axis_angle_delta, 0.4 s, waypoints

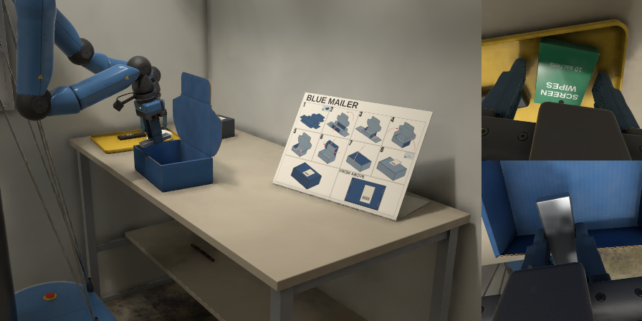R 373 -206 128, 19 0 -98, 0 -100 0, 31. L 602 295 20, 0 -1 -100, 90 -43 0, 78. Base. Camera -350 -1767 574, 53 79 -29, 83 -56 0

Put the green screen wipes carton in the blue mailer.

right position: 0.0 0.0 0.0; gripper: 0.9
left position: 0.1 0.0 -0.4; rotation: 0.82 0.57 0.00 0.4; gripper: 3.8
base: 0.0 0.0 0.0
